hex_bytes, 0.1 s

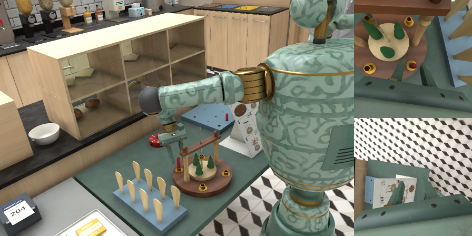R 626 506 1429, -1 92 40, 91 17 -37, 46. L -51 768 1049, 19 87 -46, -92 0 -38, 38. Base. Camera 853, -3 48 88, 100 7 0

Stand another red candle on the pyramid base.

8008008008008008009588287F674D8077FF7F5A69800800800
